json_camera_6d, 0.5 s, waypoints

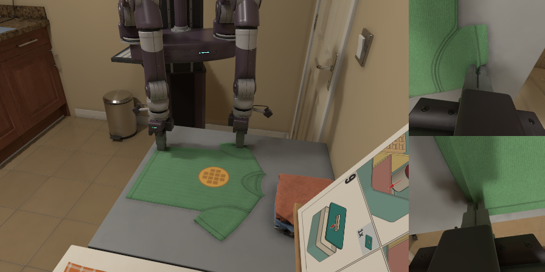R -154 38 1066, -1 84 54, -21 52 -83, 6. L 130 28 1084, -1 84 54, 22 -53 82, 6. Base. Camera 1424, 1 -84 -54
{"right": {"position": [-0.154, 0.038, 1.066], "rotation": [0.978, 0.119, -0.172, -0.209, 0.524, -0.825], "gripper": 0.006}, "left": {"position": [0.130, 0.028, 1.084], "rotation": [-0.976, -0.123, 0.179, 0.217, -0.530, 0.820], "gripper": 0.006}, "base": [0.000, 0.000, 0.000]}

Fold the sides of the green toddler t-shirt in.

{"right": {"position": [-0.155, 0.034, 1.063], "rotation": [0.975, 0.126, -0.182, -0.221, 0.526, -0.821], "gripper": 0.007}, "left": {"position": [0.129, 0.021, 1.077], "rotation": [-0.976, -0.124, 0.176, 0.216, -0.533, 0.818], "gripper": 0.001}, "base": [0.000, 0.000, 0.000]}
